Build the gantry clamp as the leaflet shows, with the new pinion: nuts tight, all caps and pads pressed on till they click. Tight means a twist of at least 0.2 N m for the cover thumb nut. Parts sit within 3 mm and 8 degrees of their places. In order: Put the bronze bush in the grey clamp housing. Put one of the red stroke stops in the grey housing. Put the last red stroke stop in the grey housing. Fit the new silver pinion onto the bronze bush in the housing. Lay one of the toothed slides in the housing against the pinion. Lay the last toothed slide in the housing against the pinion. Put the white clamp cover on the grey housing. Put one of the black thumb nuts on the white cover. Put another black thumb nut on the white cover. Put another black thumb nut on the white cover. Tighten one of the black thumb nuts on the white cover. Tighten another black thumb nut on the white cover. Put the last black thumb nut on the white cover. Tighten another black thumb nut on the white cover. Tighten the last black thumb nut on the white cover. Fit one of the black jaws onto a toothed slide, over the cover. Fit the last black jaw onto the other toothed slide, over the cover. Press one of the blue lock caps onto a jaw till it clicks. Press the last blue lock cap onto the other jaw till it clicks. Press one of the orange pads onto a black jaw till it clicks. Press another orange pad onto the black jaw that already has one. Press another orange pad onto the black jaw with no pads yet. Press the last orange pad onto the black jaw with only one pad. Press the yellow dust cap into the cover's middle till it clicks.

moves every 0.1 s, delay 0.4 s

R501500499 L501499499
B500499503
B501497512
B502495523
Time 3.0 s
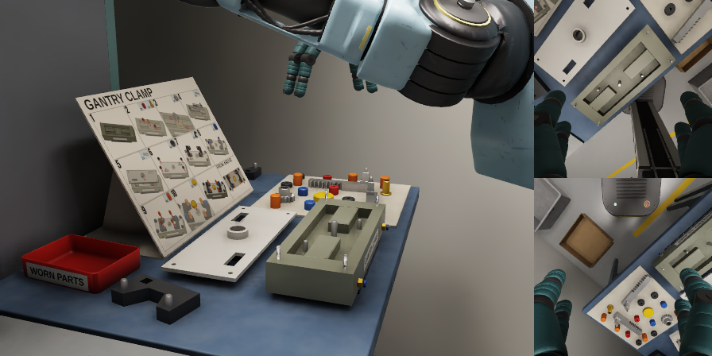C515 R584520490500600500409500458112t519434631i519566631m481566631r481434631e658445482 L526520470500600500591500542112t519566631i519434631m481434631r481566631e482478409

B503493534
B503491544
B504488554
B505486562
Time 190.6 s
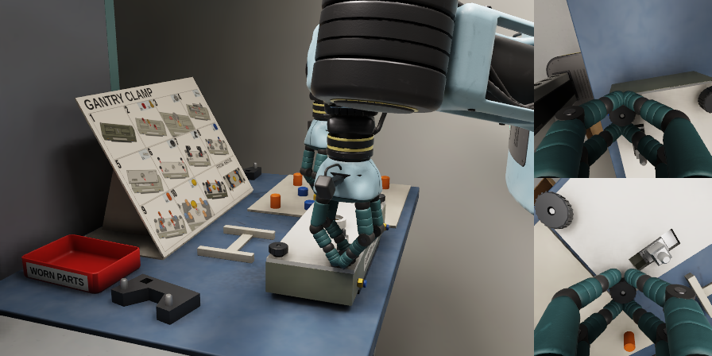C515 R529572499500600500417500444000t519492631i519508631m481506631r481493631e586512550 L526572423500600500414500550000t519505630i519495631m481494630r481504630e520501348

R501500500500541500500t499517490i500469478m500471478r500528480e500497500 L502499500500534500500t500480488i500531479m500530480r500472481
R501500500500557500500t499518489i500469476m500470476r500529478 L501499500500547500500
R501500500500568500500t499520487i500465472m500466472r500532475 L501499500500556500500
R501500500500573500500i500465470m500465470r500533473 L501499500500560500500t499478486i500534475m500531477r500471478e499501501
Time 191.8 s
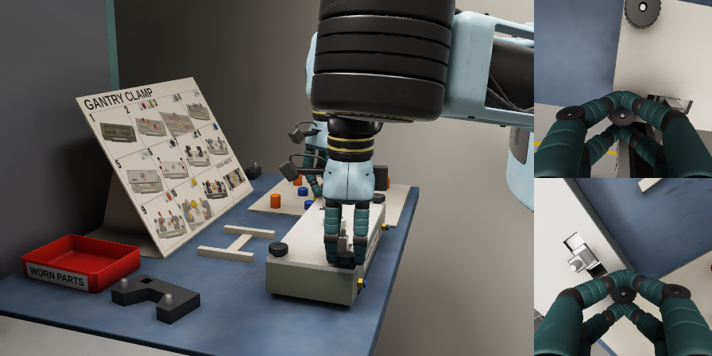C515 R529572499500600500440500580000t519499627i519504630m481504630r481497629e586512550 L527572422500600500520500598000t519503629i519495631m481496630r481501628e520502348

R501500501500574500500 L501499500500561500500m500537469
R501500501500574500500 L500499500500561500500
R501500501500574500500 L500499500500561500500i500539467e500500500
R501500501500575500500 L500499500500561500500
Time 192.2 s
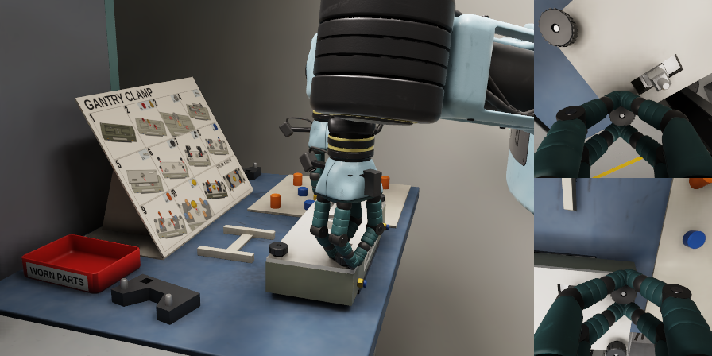C515 R529572499500600500535500594000t519499627i519506631m481503630r481498628e586511550 L527572422500600500585500552000t519502629i519495631m481494631r481502629e520503348

R502500501500575500500 L500499501500561500500
R502499500500574500500e499497499 L500499501500561500500
R502499500500574500500 L501499501500561500500
R502499500500574500500 L501499501500561500500e500499501
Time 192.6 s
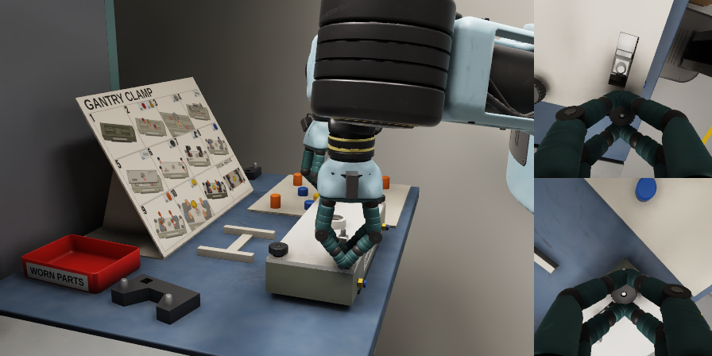C515 R529572499500600500595500532000t519499627i519507632m481504630r481498628e586511550 L527572422500600500598500482000t519502629i519494632m481495631r481501628e520503348

R502500500500565500500t500515491i500468476m500468476r500524482 L501499501500553500500t499485490i500532475m500531476r500473480
R501499500500551500500t499502499i500486491m500486491r500506496 L501499501500542500500t499500499i500514490m500513491r500490494
R501499502500524500500t500488504i500506499m500503498r500488504 L501500500499521500500t499513504i500497498m500496499r500508502
R501499502500495500500t500486504i500509500m500506499r500484505 L501500499500500500500t499515504i500494499m500491500r500514504
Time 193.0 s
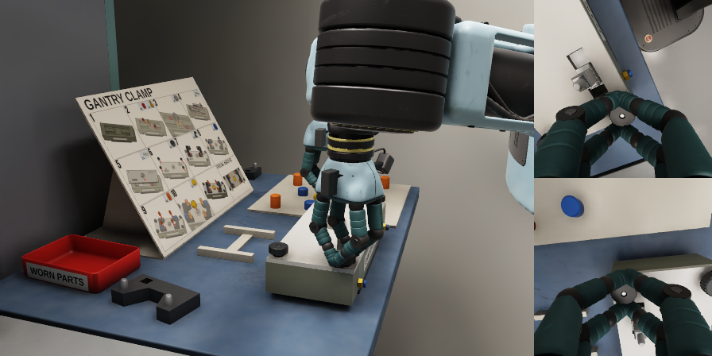C515 R529572499500600500585501447000t519498627i519506631m481506631r481499627e586511550 L527572422500600500561500421000t519500627i519494632m481494631r481503629e520504347

R501500502500465500500t500487504m500504499 L501500499500480500500
R500501503500444500500t499490503i500507501r500482506e500500500 L501500501500466500500t500508502i500495501r500511503
R501501502500432500500i500503501r500486504 L501500501500459500500t500503501i500497500r500505501
R501499500500427500500t500499500i500501500r500495501 L501500500500456500500t500501500i500499500r500502500
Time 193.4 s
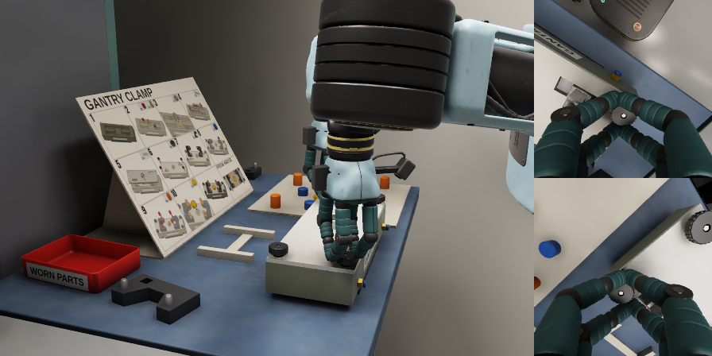C515 R529572498500600500548500412000t519496628i519507630m481512632r481501626e586511549 L527572422500600500523500403000t519505628i519490631m481491631r481503628e520504348

R502499499500426500500t500501500r500501500 L502499499500455500500
R501499499500426500500t500502500 L501499499500455500500e500496502
R501499500500426500500 L501499500500455500500
R501499500500426500500t500497500i500504500m500504500r500497500e500498500 L501500500500455500500t500504500i500496500m500496500r500504500
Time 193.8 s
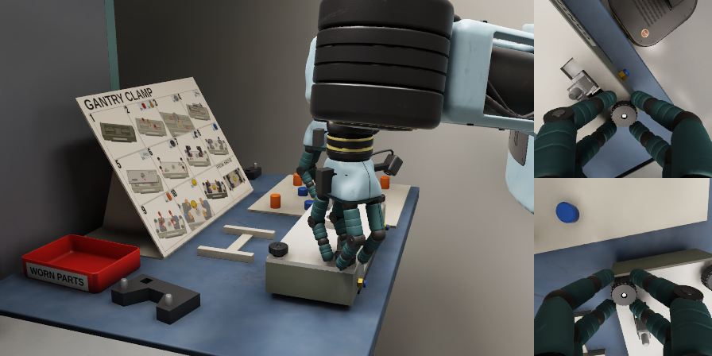C515 R529572499500600500591500459015t519483632i519515631m481515631r481483632e586511550 L526572423500600500558500418014t519515631i519485631m481485631r481515631e520504348

R501500500500425500500t500491500i500509500m500509500r500492500 L501500500500455500500t500509500i500491500m500491500r500508500
R501500500500425500500m500508500r500492500 L501500500500455500500m500492500r500508500
R501499500500426500500 L501499500500456501500t500505500
R501499500500426501500 L501499500500456501500e500496501
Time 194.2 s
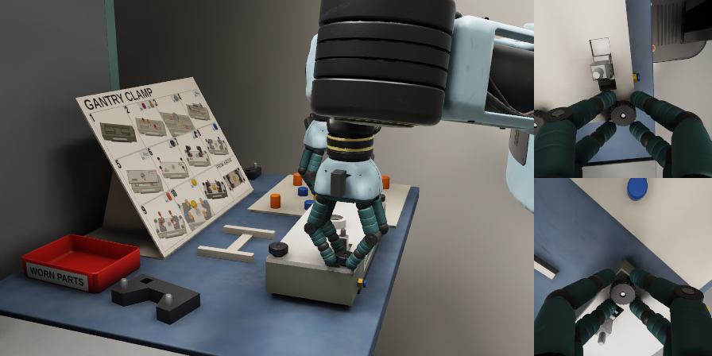C515 R529572499500600500589500545014t519485631i519515631m481515631r481485631e586512550 L527572423500600500592500460014t519515631i519485631m481485631r481515631e520503348

R501499500500426501500 L501499500500455500500
R501500500500426500500e501499501 L501500499500455500500
R501500500500426500500 L501500499500455500500
R501500500500426500500 L501500499500456500500
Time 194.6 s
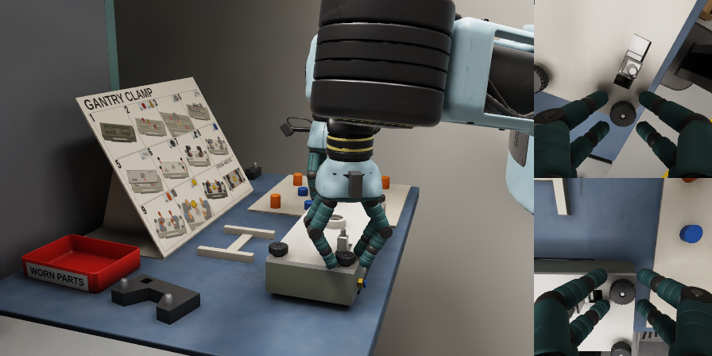C515 R529572499500600500521500598031t519476631i519523631m481523631r481477631e586512550 L527572423500600500599500512030t519524631i519477631m481477631r481523631e520503348

R501499502500425500500 L504500499500455500500
R501499505500425500500e502499501 L506499498500455500500
R499500507500426500500 L509499498500455501500
R497500507500427500500t500505500i500496500m500496500r500504500 L510499499500456501500t500497500i500504500m500503500r500496500
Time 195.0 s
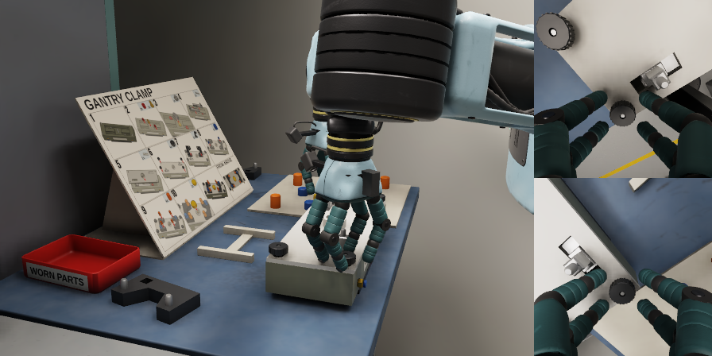C515 R529572499500600500437500578031t519476631i519524631m481523631r481477631e586512550 L527572422500600500579500562031t519524631i519476631m481476631r481524631e520502348

R495500507500436500500t500506500i500489500m500490500r500506500 L510500501500462500500t500493500i500507500m500507500r500493500e499495504
R493499506500448500500t500506500i500490500m500495500 L510500502500469500500t500491497i500515495m500515495r500485495e498496505
R495499504500467500500t500506500i500495500m500495500r500506500 L507500501500480500500t500496500i500505500m500505500r500495500
R498500502501483500500t500501499i500500499m500496500r500506500 Lt500501501i500499500m500503501r500497501
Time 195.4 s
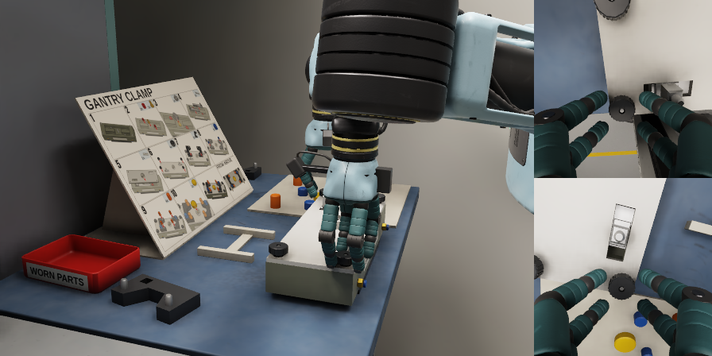C515 R529572501500600500400500500031t519476631i519524631m481523631r481477631e587512550 L528572422500600500536500593031t519524631i519476631m481476631r481524631e520503347

R500500502t500510496i500485494m500488495r500512495 L504499501t500502501i500499500m500500502r500500502
Rt500520491i500469485m500474487r500525487 Lt500491497i500514495m500510496r500490496
Rt500528486i500457474m500465477r500534477 Lt500480491i500530485m500525486r500474486
Ri500458473m500473481r500526481 Lt500472485i500542473m500535475r500465474
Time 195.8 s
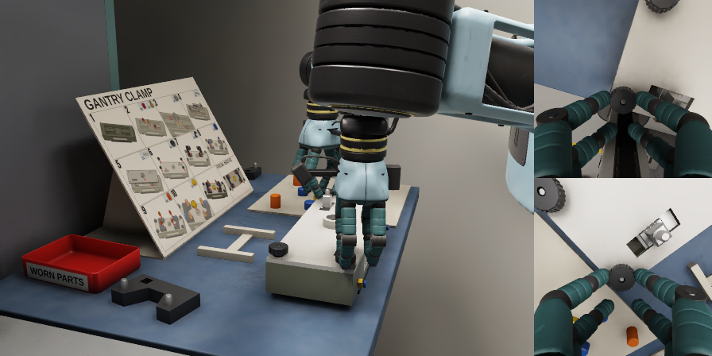C515 R527572502500600499416500446023t519480632i519519632m481516631r481483631e587512550 L531572422499600500502500600023t519520631i519481631m481486629r481514630e520501348

Rt499527486r500525482 Li500540474m500528480r500472479
Ri500460475m500475483r500525483 Lt500473486i500541474m500528480
Rt499526487m500476483 Li500541473r500473480
hold
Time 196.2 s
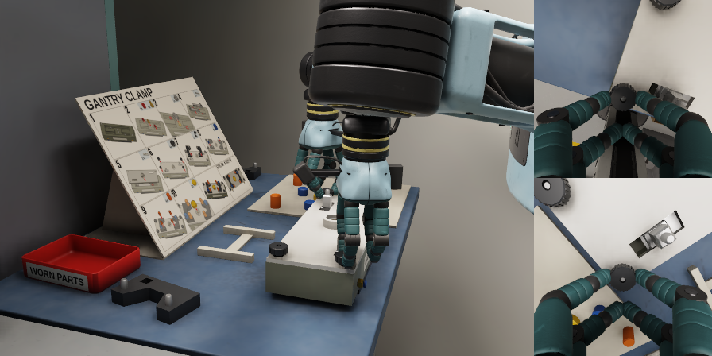C515 R527572502500600500418500443019t519482631i519518631m481504627r481494627e586512550 L531572422500600500501500600020t519518630i519482631m481494627r481505627e519501349

hold
R501499503500512500500t500527486i500458472m500474481r500526482 L501499499500509500500
R503499504500523500500t500528486i500457471m500473480r500527481 L500499498500520500500
R505499504500538501500 L500499495500535500500
R508499504500547501500 L499499493500546500500
R508499503500547500500e506497503 L498499494500545500500e504500492
R507499501500539500500 L497499495500538500500
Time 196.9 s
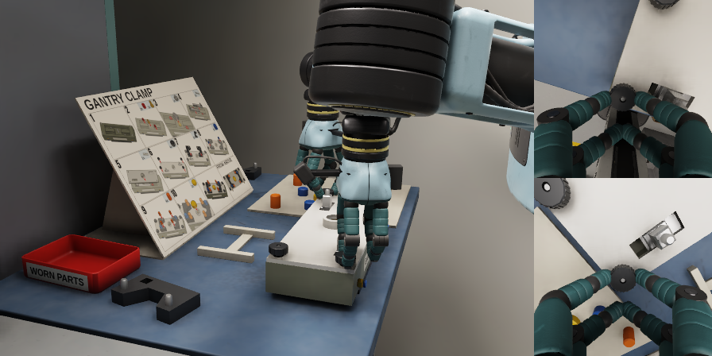C515 R527572502500600500416500446019t519483630i519518631m481504627r481495627e586512550 L531572422500600500504500600019t519517630i519482631m481495626r481505626e519502349

R505499501500525500500 L498499497500524500500
hold
hold
hold
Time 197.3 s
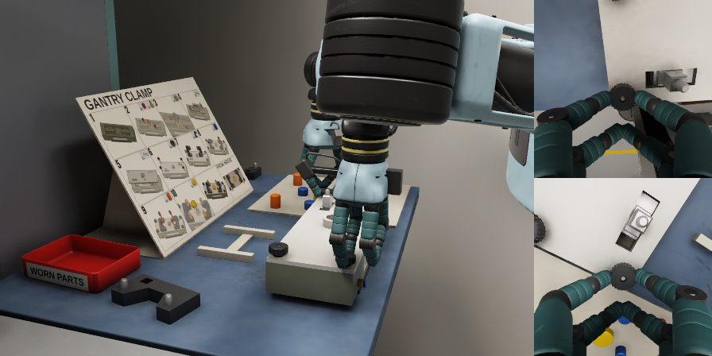C515 R529572503500600500401500490019t517483630i519518631m481504627r481495627e589512551 L531572420500600500547500588019t520517630i519482631m481495626r481505626e521503346

hold
R502498497500503500500 L503500498500504500500
R503498497500507499500 L503500497501507500500
R503498497500512500500 L502499496501512500500
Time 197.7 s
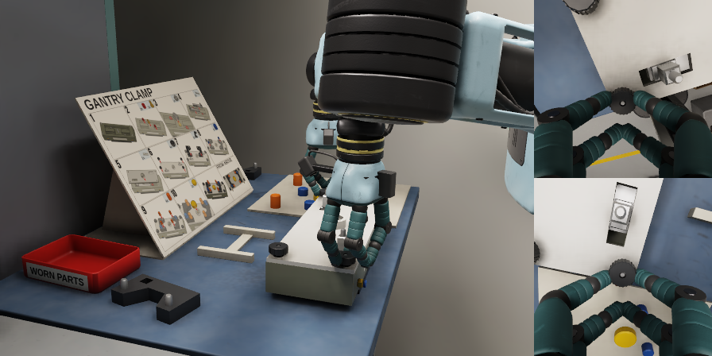C515 R529572504500600500401500511018t518483630i519517631m481504627r481495627e590512552 L529572420500600500564500577018t520517630i519482630m481495626r481505626e521503345

R504498496500515500500 L501499496500515500500
R504498496500515500500 L501499496500515500500
R503498496500512500500 L502500496500513500500
R502498496500508500500i499457470r500527480 Lt498475487i501541472
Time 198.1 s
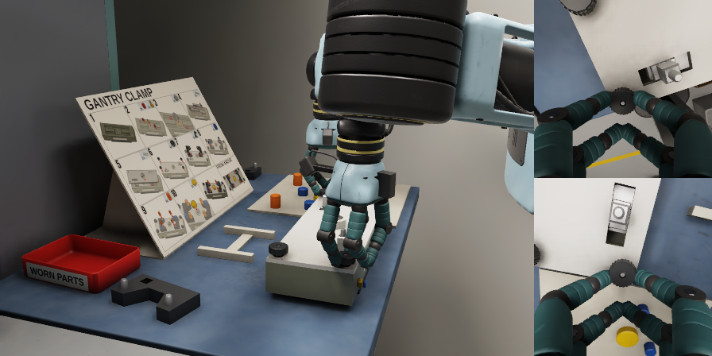C515 R530572504500600500401500515018t518483630i519517631m481504627r481495627e590512552 L529572420500600500567500574018t520517630i519482630m481495626r481505626e521503345

Li501541473
Ri499459471 Lt498476488i501540473
Ri499460472 Li501540472
Ri499460472 Li501540472
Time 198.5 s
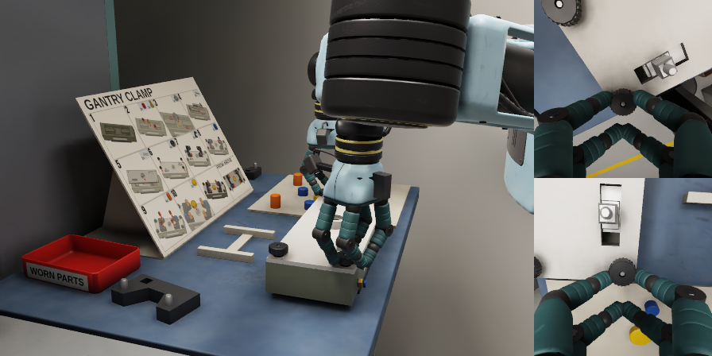C515 R531572504500600500405500530018t517483630i519517631m481504627r481495627e590512552 L529572420500600500578500563017t520516629i519483630m481495626r481505626e522503344

Ri498460472 Li502540472
Ri498460472 L503499495t500488495i501523489m500515491r500485491
Ri498460472 L501499497t501500500i500500501m500499500r500499500
Ri498460472 L500499498500500499500t500502500i500498500m500498500r500502500
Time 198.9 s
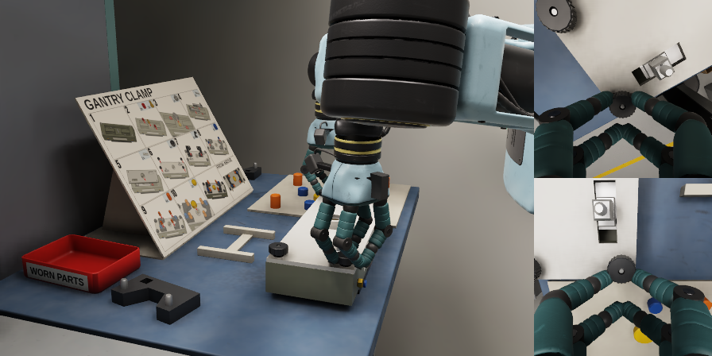C515 R531572505501600501406500534015t518483630i519515631m481504627r481495627e590512552 L528572420499600500580500560015t519515629i519483630m481495626r481505626e522503344

Ri498460472 Lt499504500i500496500m500496500r500504500
R500498493i498459471 Lt499504500i500496499m500497500r500504500
Ri498459471 L500500498500499500500
Ri498459471 L500500498500498500500t500501500i500499500m500493501r500508501
Ri498459471 L500500498500496500500t500501501i500499501m500490503r500510503
Ri498459471 L500500498500495500500t500501501m500490503r500511503
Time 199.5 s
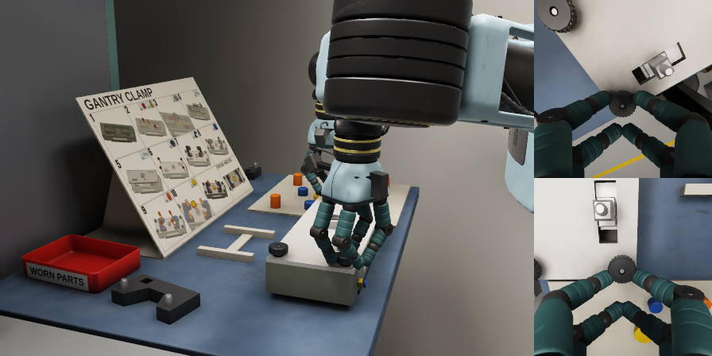C515 R531572505500600501406500534015t518484630i519515631m481504627r481495627e590512552 L528572420500600500580500560022t520518630i519480631m481492627r481507627e522503344

Ri498459471 L501500498501495500500t500502501i500499500m500492502
Ri498459471 L501500497501495500500i500499500m500495502r500505502
Ri498459471 L502499496501495500500m500496501r500503501
Ri497459471 L503499495500495500500r500502501
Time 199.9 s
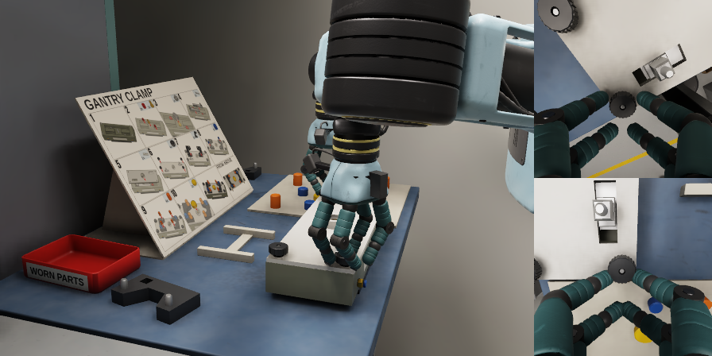C515 R531572505501600501406500534015t518484630i519515631m481504627r481495627e590512552 L528572420500600499579500562027t519521630i519478631m481486628r481514628e521503345

Ri497459471 L503500495500496500500
Ri497459471 L504500496500496500500t499490500i500510500m500510500r500495500
Ri497459471 L504500496500497500500
Ri497459471 L503500496500497500500t500495500i500505500m500504500r500495500
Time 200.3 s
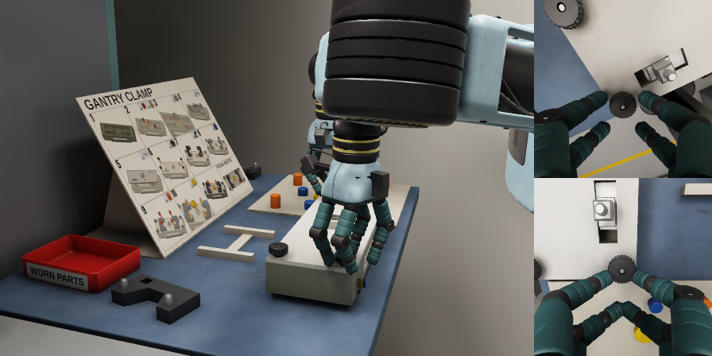C515 R531572505501600501406500534015t518484630i519515631m481504627r481495627e590512552 L528572420500600500575500566030t519523631i519477631m481478630r481521631e521503344

Ri497459471 Lt500502499i500500499m500504500r500495500
Ri497459471 Lt500502499r500495500
Ri497459471 Lt500487495i500519493m500515494r500485494
Rt502527486i497459471 Lt500475490i500534484m500529484r500472484
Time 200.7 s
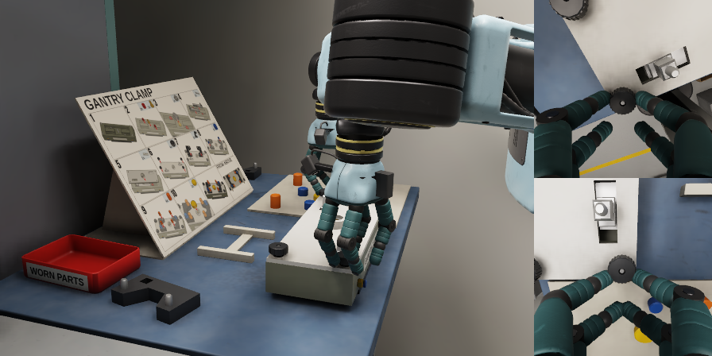C515 R531572505501600501406500534015t518484630i519515631m481504627r481495627e590512552 L529572420500600500571500570022t519518632i519480632m481483631r481519631e522503344

Ri497459471 Lt500468484i500543473m500536474r500465475
Ri497459471 Lt500470484m500528479r500472479
Rt501527486i497459471 Lt500471485r500473481
Ri497459471 L500500496i500541474m500526481r500474482
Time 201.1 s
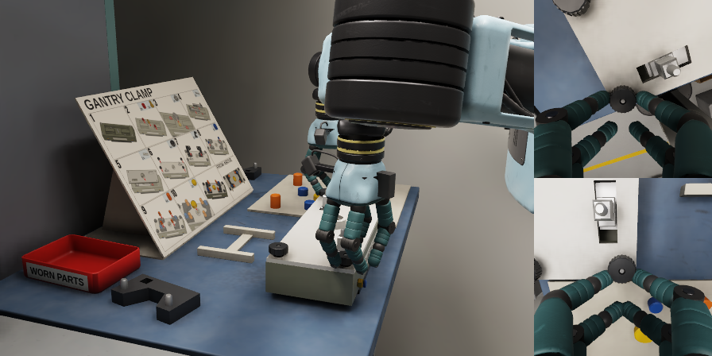C515 R531572505501600501406500534015t518484630i519515631m481504627r481495627e590512552 L530572419500600500570500571022t519519631i519481631m481488630r481512630e522504344

Ri497459471 L500500494t500472486
Ri497459470 L500500493
Ri497459470 Lt500472486i500540475m500525482r500475482
Ri497459471
Ri497459471 Lt500472486i500539476r500475483
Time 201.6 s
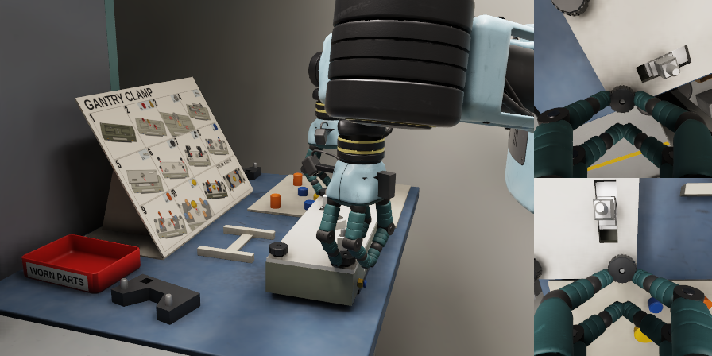C515 R531572505501600501406500534015t519484630i519515631m481504627r481495627e590512552 L530572420500600500571500571019t519517630i519482631m481496627r481506627e522504344

Ri497459470
Ri497459470
R500498493499500500500i497459470 L500500494500500500500t500471485i500540475m500526481r500474482
R500497492499503501500i497459470 L500500495500504500500i500541474m500527480r500473481
R500497492498506501500i497459470 L501500495500509501500
R501497492499511501500i497459470 L500500495501517501500
R502497492499514500500i497459470 L499500494501523500500e501498499
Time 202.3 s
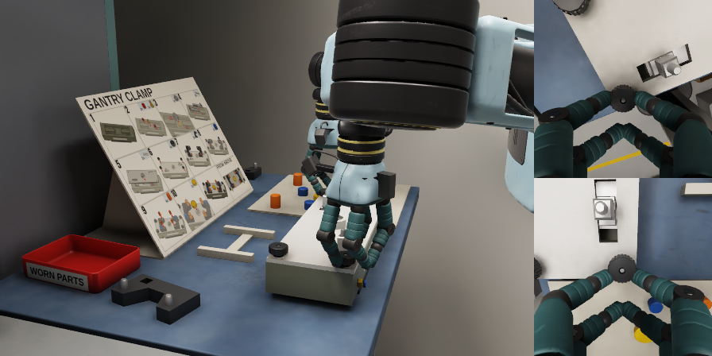C515 R531572505501600501406500534015t519484630i519515631m481504627r481495627e590512552 L530572419500600500571500571019t519518631i519482631m481496627r481506627e522504343

R501497492499514500500i496460470 L498500494500523500500t499470484i500542472r500473480
R501497491499512500500t501528485i500460472 L498500494500520500500
L499500495500513500500
hold
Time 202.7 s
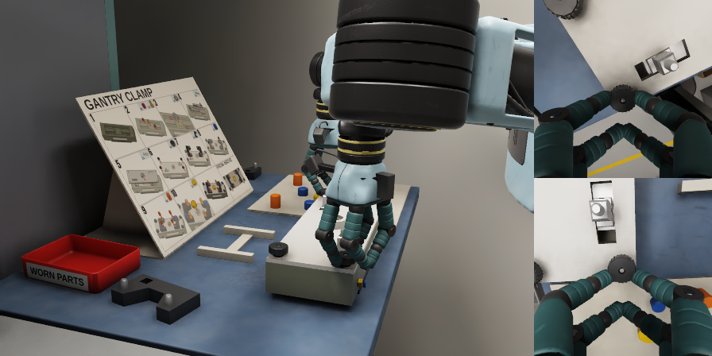C515 R531572505500600500408500540015t518484630i519515631m481504627r481495627e590512552 L529572419500600500577500563019t520517631i519482631m481496627r481506627e522504343

hold
hold
hold
R500497496500500501500t501514494i500477489m500485491r500515491 Lt498471484i501542472
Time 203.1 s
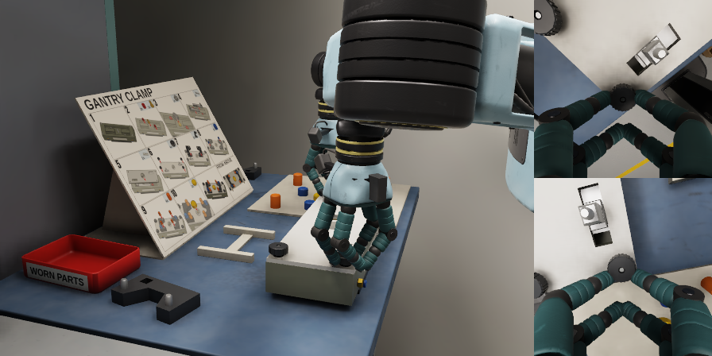C515 R532572505501600500415501553014t517485630i519515631m481504627r481495627e591512552 L529572418500600500590500544019t520517631i519482631m481496627r481506627e523504342

R502497499t500499500i500499500m500501500r500501500 Li501542472
Rt500498500i500502500m500502500r500498500 Li501542472
R501498499499499501500t500496500i500504500m500504500r500496500 Li502541472
R500498499499496501500t501493500i500506499m500510501r500490501 Li502541473
R499499500500492501500t501492500i500506499m500512502r500488502 Li502541473
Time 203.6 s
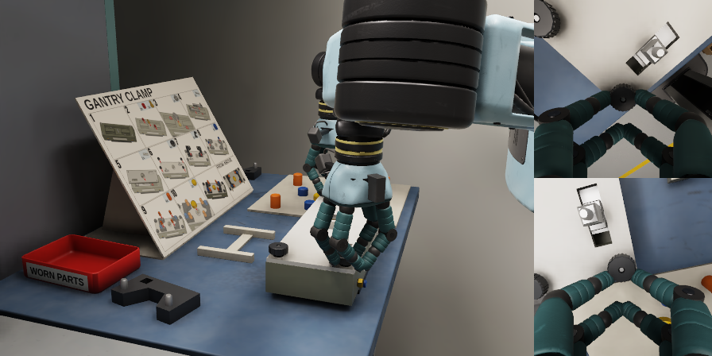C515 R532572505500600500415500553015t517484630i519515631m481505627r481494627e591512552 L529572418500600500590500543019t521518631i519482631m481496627r481506627e523504342

R498499500500486500500t501496501i500504500m500512503r500488503 Li502541472
R497499500501482500500t501500500m500509502 Li502541472
R496499500501479500500m500506502r500495502 Li502541472
R496499500500477500500r500497501 Lt497470484i503541472
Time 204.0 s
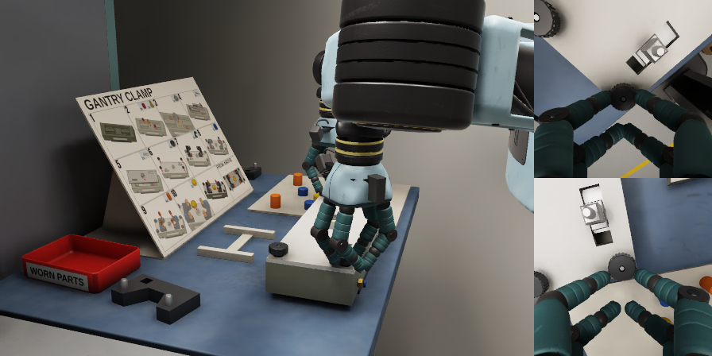C515 R532571505499600499415500552024t517480630i519520631m481509627r481490627e592512553 L529572418500600500590500543019t521518631i519482631m481496627r481506627e523504342

R495499498500477500500 Li503541472
R495499497500477500500 Li503541472
R495499495501477501500 Li503541472
R496499494500477501500t500505500i500494500m500495500r500505500 Li503541472
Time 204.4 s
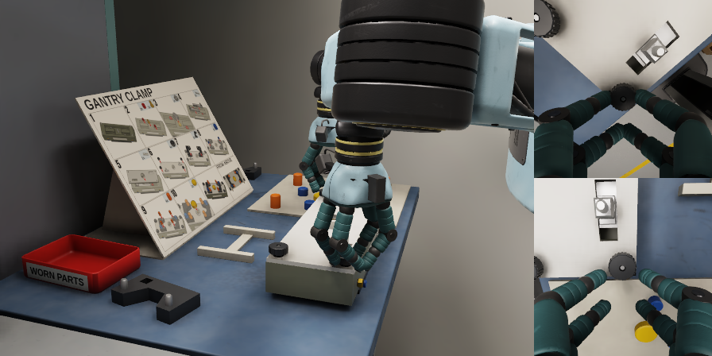C515 R531571506499600499405500532031t518476631i519524631m481522630r481478630e592512553 L529572418500600500590500543019t521518631i519482631m481496627r481506627e523504342

R497499494500481501500t500503500i500496499m500496499r500503499e496497498 Li503541472
R498499495500485500500t500511497i500482494m500482494r500517494 Li503541472
R499499496501491500500t500504500i500499500m500496500r500504500 Li503541472
Rt500498501i500501501m500498502 Li503541472
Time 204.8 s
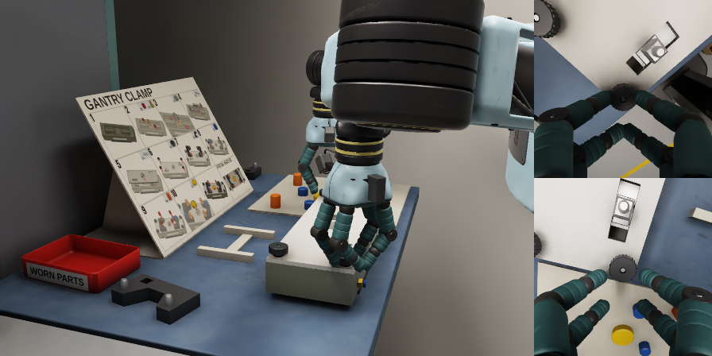C515 R529571505499600499400499504031t518477631i519524631m481523631r481477631e590512552 L529572418500600500590500543019t520518631i519482631m481496627r481506627e523504342

R501499497m500501503r500499503 Li504541472
Rt500504499i500493498m500497499r500503500 Li504542472
Rt500516494i500476490m500480490r500520491 Li504541472
Rt500526487i500462478m500467478r500533479 Li504541472
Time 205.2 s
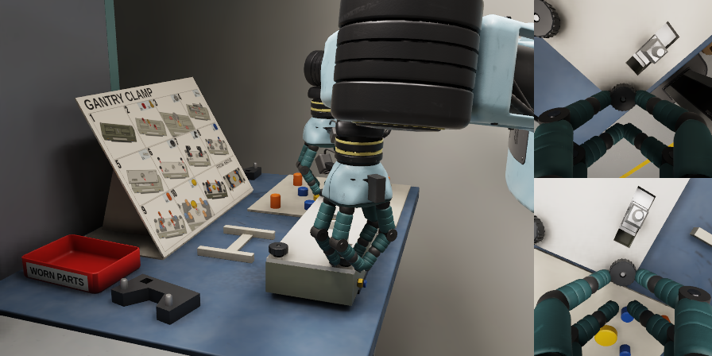C515 R528571504499600499401499487023t518481631i519520631m481513629r481487629e589512551 L529572418500600500590500543019t520518631i519482631m481496627r481506627e523503342

Rt500528485i500459474m500468476r500532476 Li504541472
Ri500459474m500472480r500528480 Li504541472
R501498497 Li504542472
Li504541472
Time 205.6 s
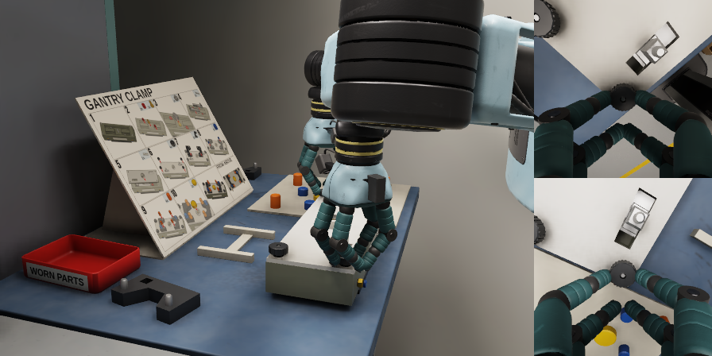C515 R528572504499600500401499487021t518482630i519519631m481506627r481494627e589512551 L529572418500600500590500543019t520518631i519482631m481496627r481506627e523503342

Li504541472
Li504541472
Li504542472
Li504542472
Li504542472
R501499497500503500500 Li505541472
R501499497500508499500 Li505541472
R502499497500516499500 Li505542472
R504499497500525499500 Li505542472
R505499497500528500500 Li505542472
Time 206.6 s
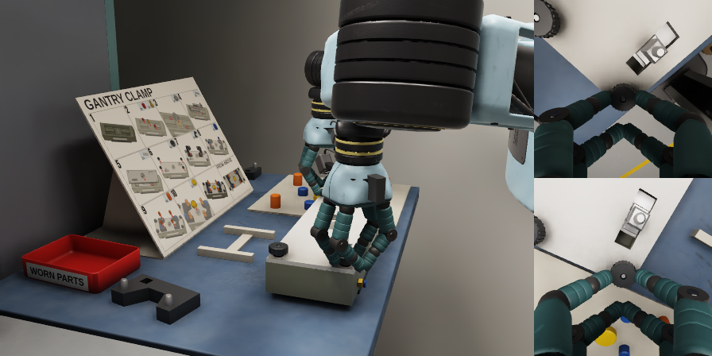C515 R528572504499600500401499487019t518483630i519518631m481504627r481495627e589512551 L529572418500600500590500543019t520518631i519482631m481496627r481506627e523503342

R504499497500526500500 Li505542472
R503499496500519500500 Li505542472
Li505542472
Li505542472
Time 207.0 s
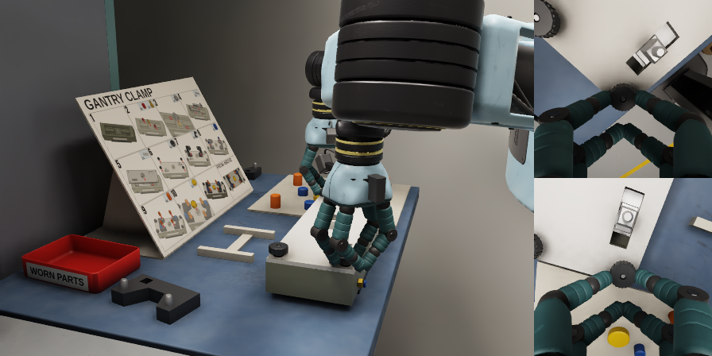C515 R529572504500600500400500507019t517483630i519518631m481504627r481495627e589512551 L529572418500600500590500543019t520518631i519482631m481496627r481506627e523503342

R500499495 Li505542472
Li505542472
Li505542472
Rt501520491i499468482m500479486r500522486 Lt499477489i504534481m500521485r500479486
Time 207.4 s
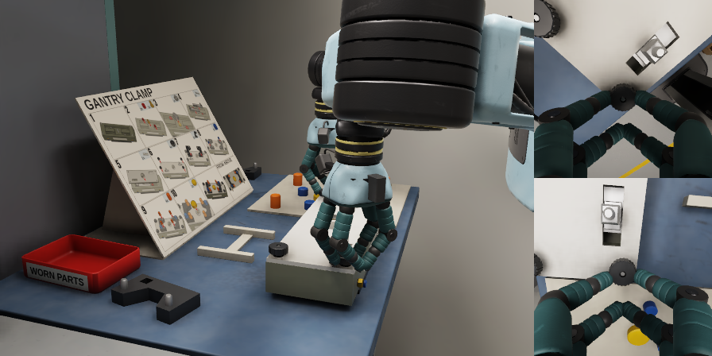C515 R530572504500600500404500527018t517483629i519517631m481504627r481495627e590512552 L529572418500600500590500543019t519518631i519482631m481496627r481506627e523503342

Rt501507498i500488496m500492496r500508496 L500501498t499492497i502512496m500508496r500492496
R500500495t500499500i500501500m500501500r500499500 Lt500501500i500499500m500499500r500501500
Rt500497500i500503500m500503500r500497500 L501501498t500503500i500497500m500497500r500503500
R500499496t501495500i500504500m500505500r500495500 L501500498t500504500i500495500m500495500r500505500
R500493499500501500500t501491500i500507500m500515502r500486502 L500493499t499509500i500491500m500485502r500514502
R501485503500503500500t502492501i500507500m500516503r500485503 L498485500500500500500i500494500m500485503r500513503
R505476514499511500500t501497501i500504500m500514503r500487503 L487476503500497500500t499513500i500488500m500477503r500521503
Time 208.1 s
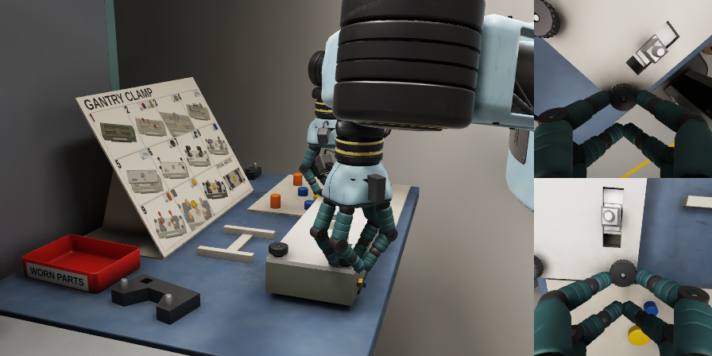C515 R530572504500600500404500527023t516481630i519520631m481506627r481493628e589512551 L529572418500600500590500543023t520520631i519480631m481494627r481507628e523503342

R508471527499522500500t501500501i500501500m500509502r500492502 L473472505500494500500t500508500m500482502r500517502
R512475541500533500500r500495501 L455481507500489500500t500505500
R514482550500540499500 L442494509500486500500
R515488555500544499500 L434505510500484500500m500497500r500503500e489500519
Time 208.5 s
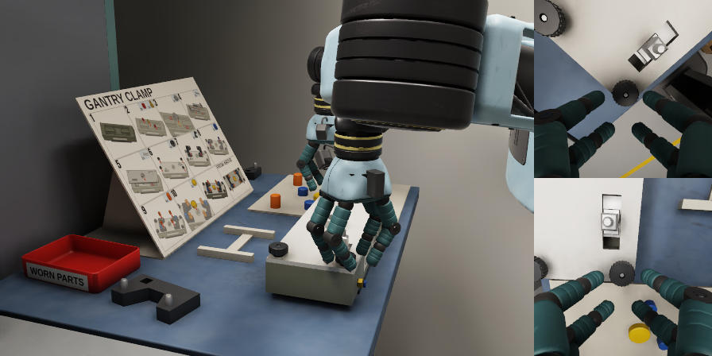C515 R530569503500600500404500529038t518473630i519526631m481519629r481480630e589511551 L528569418500600500591500542039t519528631i519473631m481481629r481519630e523503342

R516491556500545499500 L430510510500484501500
R516491556501545499500e534498507 L429511510500484502500
R517491556501545499500 L430511510500484502500
R517490556501546499500 L430512510500484502500
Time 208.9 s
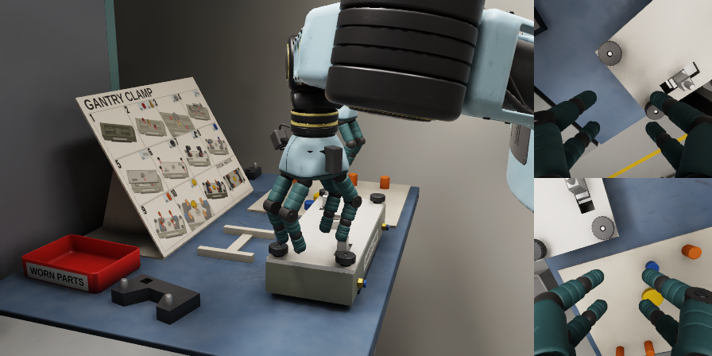C515 R533561515499600499419500558037t518473631i519527631m481525631r481475631e599509555 L515563420501600500586499552053t519535631i519465631m481467631r481533631e522501344

R516491555501545499500 L431513510500484502500
R515491554501543499500 L435516509500485502500
R514492549501540500500 L443520508500487502500
R512493538501532500500 L462522505500491502500
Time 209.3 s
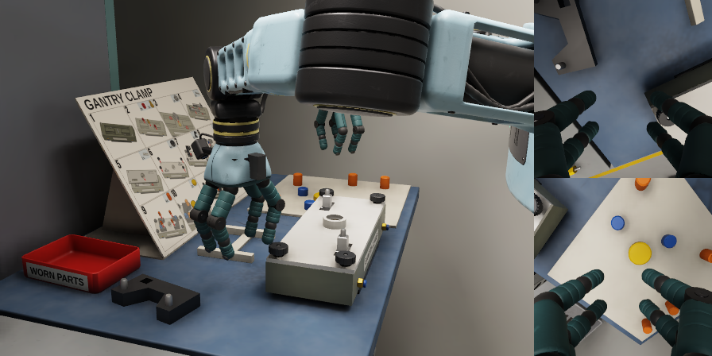C515 R539558537500600499467501594037t518473631i519527631m481526631r481474631e612509558 L488567424502600500572499569054t519535631i519465631m481466631r481534631e517502353

R509495526501522500500 L480521502
R505497513501512500500m500501500 L493515499
R503498505 L499508498501499502500
hold
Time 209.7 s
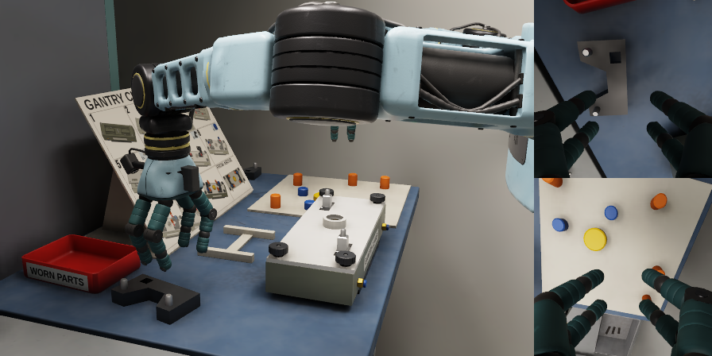C515 R544555555500600499517501598037t518473631i519527631m481526631r481474631e620510559 L466573428502600500560499580054t519535631i519465631m481465631r481534631e513506367

hold
hold
hold
hold
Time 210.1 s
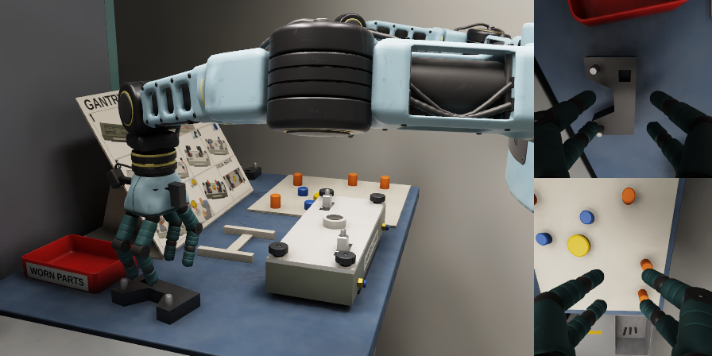C515 R546554561500600499532501595037t518473631i519527631m481526631r481474631e622510559 L463578428501600500558500582054t519535631i519465631m481465631r481534631e512510371

L501499500
L501499501
hold
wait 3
L501504497
